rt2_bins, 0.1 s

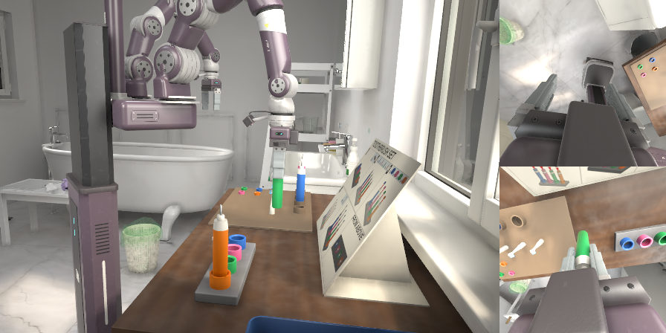R 228 -463 175, 0 1 -100, -67 -74 -1, 27. L 424 281 318, 0 0 -100, 0 -100 0, 94. Base. Camera -373 -1203 370, 56 81 -19, 83 -56 3

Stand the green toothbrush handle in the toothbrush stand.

0 111 118 129 129 127 128 197 128 128 128 128 128 128 0 128 128 128
